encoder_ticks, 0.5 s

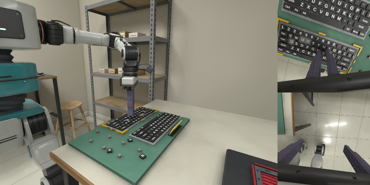R joints 107 39 -88 107 -74 98 -110, 415 -148 1018, 0 0 -100, 0 -100 0, 128. L joints 81 73 -96 106 83 -76 66, 412 384 802, 0 0 -100, 53 -85 0, 15. Torso joints 329. Base. Camera 831 -72 1049, -61 75 -24, 77 63 0
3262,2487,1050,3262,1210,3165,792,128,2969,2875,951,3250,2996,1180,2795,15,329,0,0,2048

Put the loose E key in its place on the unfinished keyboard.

3263,2486,1050,3262,1210,3166,792,128,2947,2915,964,3118,3029,1201,2310,0,329,0,0,2048
